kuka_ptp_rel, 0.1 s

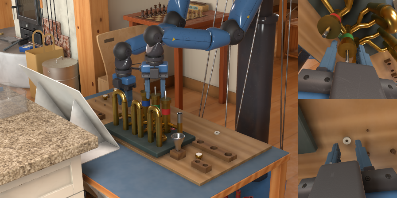R joints -5 13 73 0 -86 3, 508 -180 56, 0 0 -100, 4 -100 0, 35. L joints -19 23 79 0 -101 64, 548 59 168, 0 0 -100, 71 -70 0, 44. Torso joints 750. Base. Camera 1668 1336 829, -60 -71 -37, -75 66 -3

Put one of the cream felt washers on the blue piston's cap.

L: PTP_REL {A1 -0.02, A2 -0.08, A3 0.08, A4 -0.03, A5 0.01, A6 8.64}
